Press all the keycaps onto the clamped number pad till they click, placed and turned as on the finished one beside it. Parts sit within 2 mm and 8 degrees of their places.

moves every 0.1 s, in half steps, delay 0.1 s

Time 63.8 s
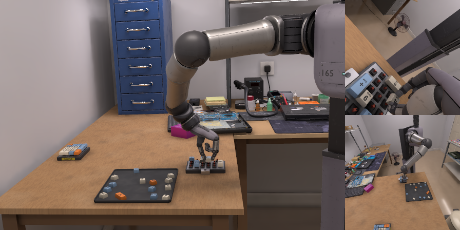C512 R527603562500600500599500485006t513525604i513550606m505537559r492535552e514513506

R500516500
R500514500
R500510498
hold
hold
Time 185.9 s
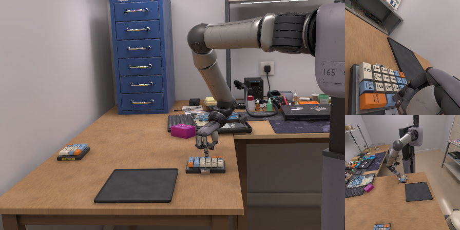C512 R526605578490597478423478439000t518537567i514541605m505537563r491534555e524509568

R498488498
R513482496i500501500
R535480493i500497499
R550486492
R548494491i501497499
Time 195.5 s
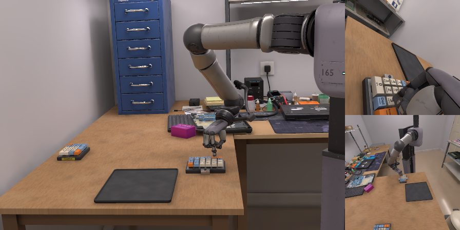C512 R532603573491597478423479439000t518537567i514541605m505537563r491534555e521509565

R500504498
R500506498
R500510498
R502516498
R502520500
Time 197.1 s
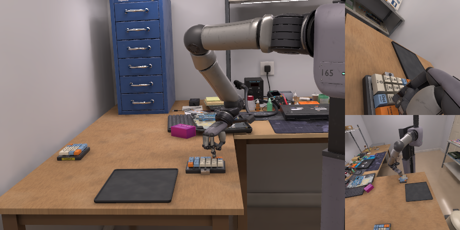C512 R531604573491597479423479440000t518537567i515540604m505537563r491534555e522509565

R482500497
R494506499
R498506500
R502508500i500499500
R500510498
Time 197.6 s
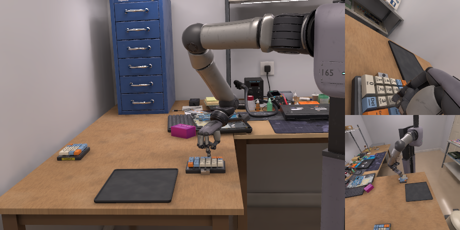C512 R527604573490597478423479440000t518537567i515540604m505537563r491534555e521508563

R502516498i500501500
R502520498i500501500
R504518501
Ri500501500
hold
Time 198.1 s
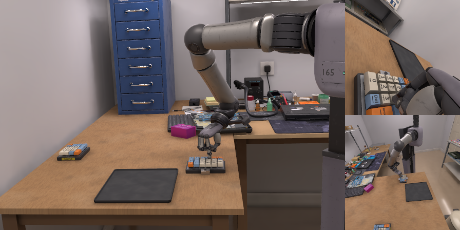C512 R528605573490597478423478440000t518537567i515539604m505537563r491534555e522509565

hold
R502498498
R498482500
R482478499e487486482
R468480497i500501500
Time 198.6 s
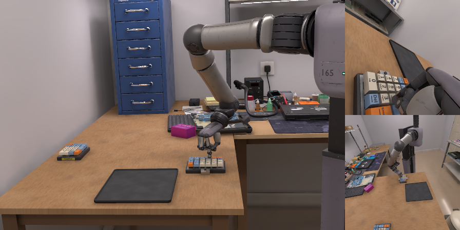C512 R527604574491597478423479440000t518537567i515538604m505537563r491534555e521509564

R472492498i500501500
R482500499i499500500
R492504499i499500500
R498506498i500501501
R502508498i500502501
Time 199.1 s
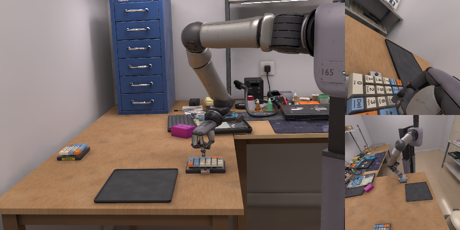C512 R523603574491597478423479440000t518537567i515538604m505537563r491534555e520507562

R502510498
R502516500
R502520500
R502518500
hold
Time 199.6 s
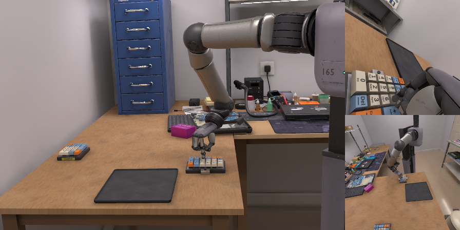C512 R523605574490597478423478440000t518537567i515540605m505537563r491534555e521508564

Ri499500500
hold
Ri499501500
R500512502
R500498502i499502501
R498482502i500501500
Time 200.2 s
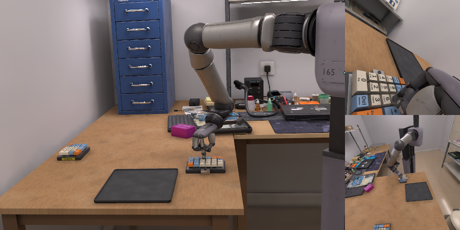C512 R523605574490597478423478440000t518537567i515540604m505537563r491534555e522508565

R482480501i499501500
R468482499i500501500
R472492498i500499500
R482500497i500498499
R494504499i500499500
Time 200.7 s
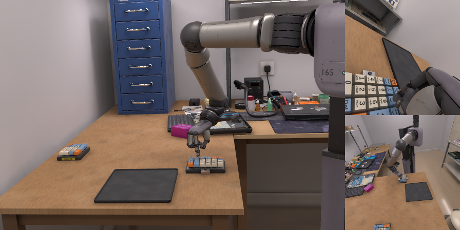C512 R518603574491597479423479440000t518537567i514541605m505537563r491534555e519507561

R498506500
R500508498
R500510498
R502516498
R504520501
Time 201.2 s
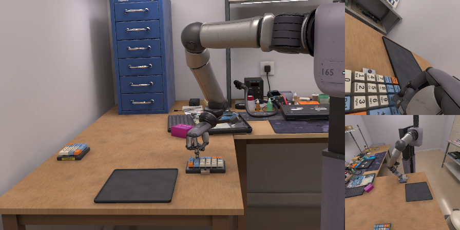C512 R518605574490597478423479440000t518537567i514540605m505537563r491534555e520507562

R504518501
hold
hold
hold
R500498500
R498484500
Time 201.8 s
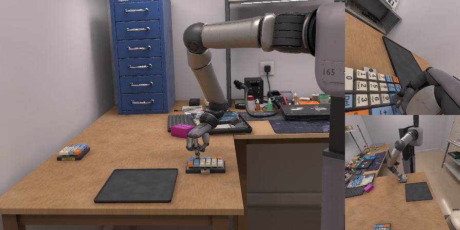C512 R518605575490597478423478440000t518537567i514541605m505537563r491534555e521508563

R482480499
R470480497
R472490498
R482500497
R492506499
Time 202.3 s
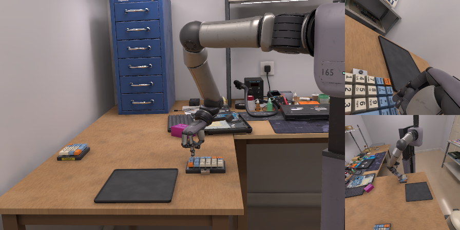C512 R514603575491597478423479440000t518537567i514540605m505537563r491534555e519507560

R498506500
R502506498
R502510498
R502516498
R502520500
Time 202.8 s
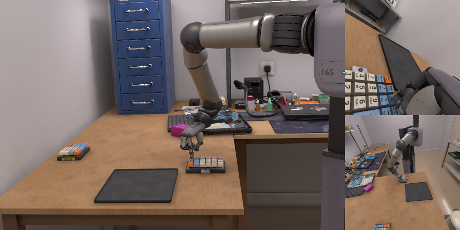C512 R513605575491597478423479440000t518537567i514540605m505537563r491534555e519507560

R504518501
hold
hold
hold
R500498500
R501484496
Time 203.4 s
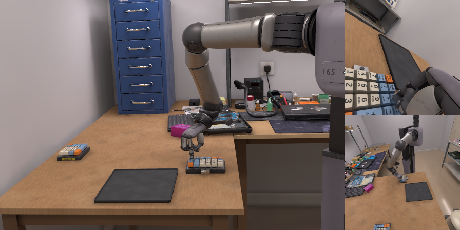C512 R514605575490597478423478440000t518537567i514541605m505537563r491534555e520508562

R497480481
R497480465
R499490465
R499500480
R499506492
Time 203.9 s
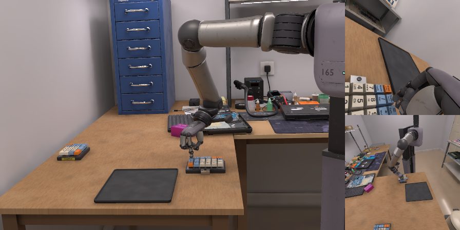C512 R513603570490597479423479440000t518537567i514540605m505537563r491534555e517506557

R500508498
R500508498
R502508498
R502516498
R502520500
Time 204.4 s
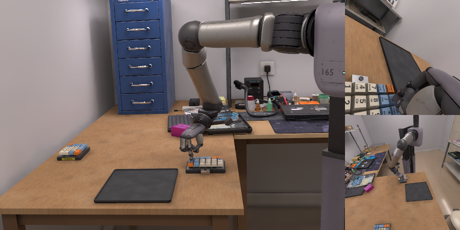C512 R513605570490597478423479440000t518537567i514540605m505537563r491534555e518506558

R504518501
R502518500
hold
hold
hold
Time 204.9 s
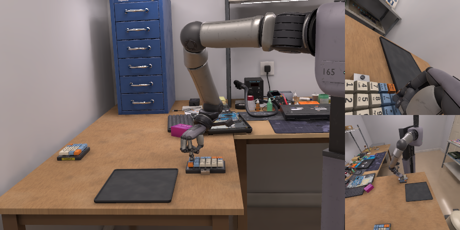C512 R513605570490597478423478440000t518537567i514541605m505537563r491534555e519507559

R500498500
R502484498
R515480496
R530480493
R532490493
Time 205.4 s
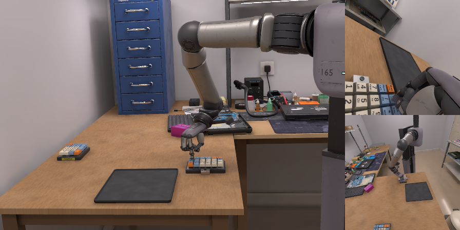C512 R514603570491597478423479440000t518537567i514540605m505537563r491534555e518506557

R519500497
R508506499
R502508498
R500508498
R500508498
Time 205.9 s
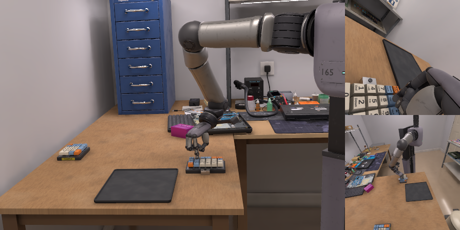C512 R517604570490597478423479440000t518537567i514540605m505537563r491534555e518507558

R502516498
R504520501
R504518501
hold
hold
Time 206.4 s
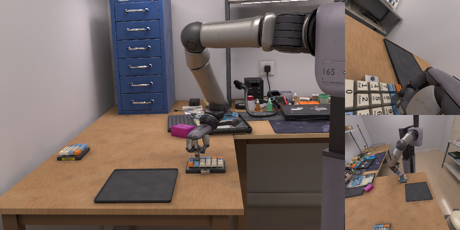C512 R518605570490597478423478440000t518537567i514541605m505537563r491534555e519508560

hold
R500498500
R502484498
R515480496
R530480493
R532490493
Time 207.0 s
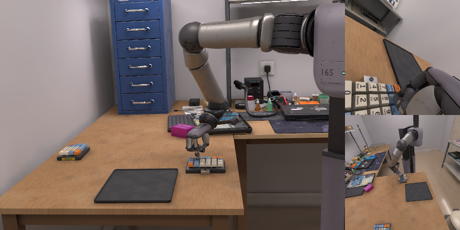C512 R518604570491597478423479440000t518537567i514540605m505537563r491534555e518507558

R519500495
R508506499
R502508498
R502508498
R500510498
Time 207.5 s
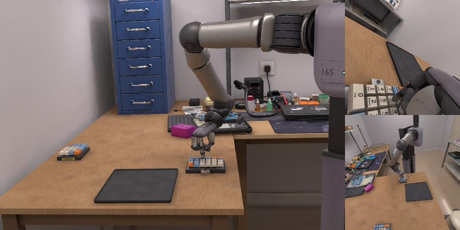C512 R522604569490597478423479440000t518537567i514540605m505537563r491534555e518507559

R502516500
R502520500
R504518501
R502518500
hold
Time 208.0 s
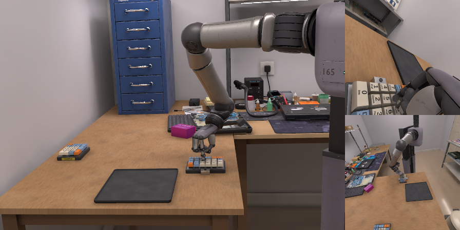C512 R523605569490597478423478440000t518537567i514541605m505537563r491534555e520508561

hold
R498498500
R502484498
R515480496
R529480494
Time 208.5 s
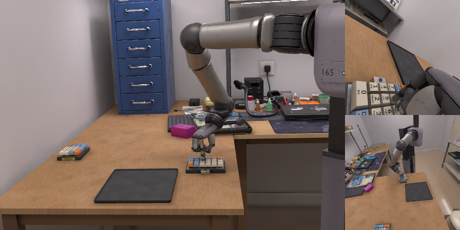C512 R523604569491597478423479440000t518537567i514540605m505537563r491534555e519508560

R530490493
R519500497e506498513
R507506497
R502508498
R502508498
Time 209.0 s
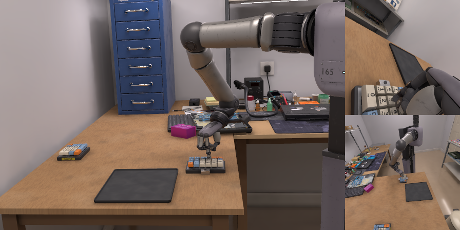C512 R527604569490597478423479440000t518537567i514540605m505537563r491534555e519507561

R502510498
R502516500
R502520500
R502518500
hold
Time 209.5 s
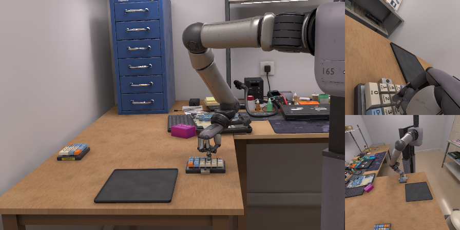C512 R527605569490597478423478440000t518537567i514541605m505537563r491534555e520508563

hold
R500516500
hold
R500514500
R500498500
R502484498
R515480496i500497499
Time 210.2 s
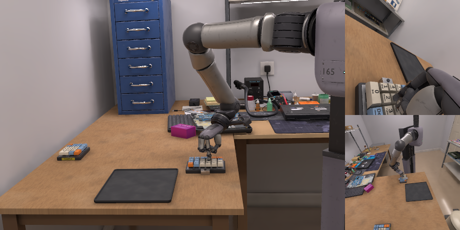C512 R527605569490597478423479440000t518537567i514541605m505537563r491534555e520508562

R530480493i500499500
R530490493
R519500495
R507506497
R502508498
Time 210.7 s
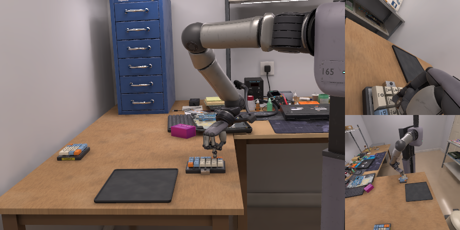C512 R532603568490597478423479440000t518537567i515539604m505537563r491534555e520508562

R500508498
R500510498
R502516500
R502520500
R502518500
